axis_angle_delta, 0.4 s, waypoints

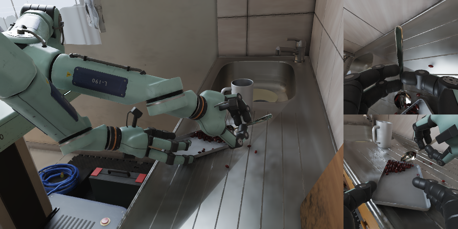R 632 9 27, 68 60 -42, 69 -72 10, 86, tips 0 -60 176, 15 32 176, -15 65 177. L 807 71 66, 55 61 -57, 18 -75 -64, 0, tips 0 12 159, 15 -10 160, -15 -8 161. Camera 865 -605 469, -32 82 -47, 94 31 -11

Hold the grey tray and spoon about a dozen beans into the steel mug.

right position: 0.0 0.0 0.0; gripper: 7.1; thumb: 0.0 2.2 -0.2; index: 0.0 0.0 0.0; middle: 0.0 -3.8 -0.2
left position: 0.1 0.2 -0.2; rotation: -0.58 0.81 0.01 2.9; thumb: 0.0 -0.3 -0.3; index: 0.0 0.0 0.0; middle: 0.0 0.4 -0.3
